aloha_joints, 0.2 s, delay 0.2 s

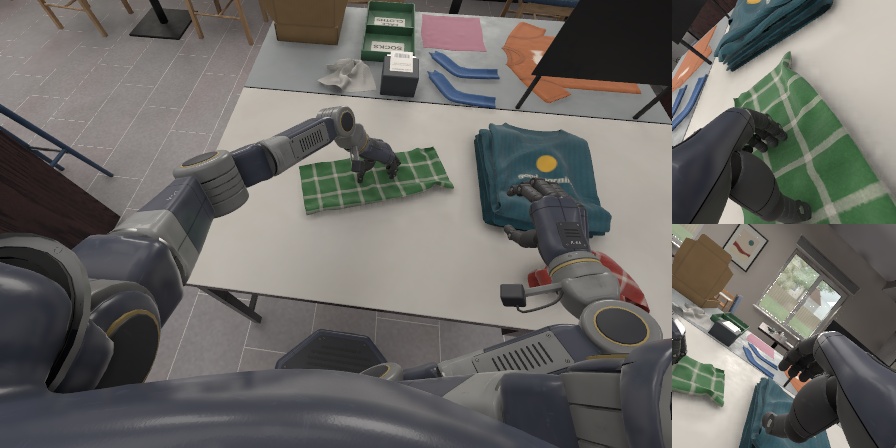R joints 88 -26 -32 135 55 -76 -63, 398 -273 1023, 64 6 -76, 76 8 64, 52, tips 15 13 124, 21 80 125, 4 81 125, -13 81 122, -28 83 110. L joints 4 61 -74 36 91 -48 -53, 605 -36 815, 0 -2 -100, -35 94 -2, 76, tips 15 1 124, 21 -90 126, 4 -90 125, -13 -90 122, -28 -92 108. Torso joints 619. Base. Head 8 62. Camera 96 9 1461, 46 7 -88, 14 -99 0
[0.069, 1.058, -1.285, 0.626, 1.580, -0.838, -0.930, 0.79, 0.015, 0.001, 0.124, 0.021, -0.090, 0.126, 0.004, -0.090, 0.125, -0.013, -0.090, 0.122, -0.028, -0.092, 0.108, 1.528, -0.447, -0.561, 2.359, 0.966, -1.334, -1.097, 0.54, 0.015, 0.013, 0.124, 0.021, 0.080, 0.125, 0.004, 0.081, 0.125, -0.013, 0.081, 0.122, -0.028, 0.083, 0.110, 0.619, 0.000, 0.000, 0.000, 0.141, 1.081]

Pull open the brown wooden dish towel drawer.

[0.067, 1.054, -1.282, 0.620, 1.583, -0.837, -0.939, 0.50, 0.016, -0.023, 0.124, 0.021, -0.079, 0.126, 0.004, -0.083, 0.125, -0.013, -0.084, 0.122, -0.028, -0.087, 0.109, 1.528, -0.445, -0.564, 2.358, 0.964, -1.332, -1.095, 0.54, 0.015, 0.013, 0.124, 0.021, 0.080, 0.125, 0.004, 0.081, 0.125, -0.013, 0.082, 0.122, -0.028, 0.083, 0.109, 0.619, 0.000, 0.000, 0.000, 0.141, 1.080]
